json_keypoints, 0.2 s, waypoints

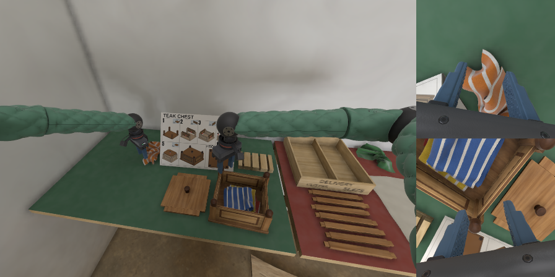R 645 -147 202, 0 0 -100, -49 87 0, 46. L 916 257 76, -1 0 -100, 77 64 0, 48. Camera 153 -11 731, 79 -10 -60, -13 -99 0
{"right": {"points": [644.5, -147.3, 321.7, 661.0, -175.7, 201.7, 628.9, -118.2, 201.7]}, "left": {"points": [916.3, 257.1, 196.2, 941.8, 278.5, 76.0, 889.5, 235.3, 76.4]}}

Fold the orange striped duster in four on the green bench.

{"right": {"points": [644.6, -147.2, 322.2, 661.1, -175.6, 202.2, 629.1, -118.1, 202.2]}, "left": {"points": [915.6, 257.1, 191.6, 937.5, 282.1, 71.4, 892.2, 231.7, 71.8]}}
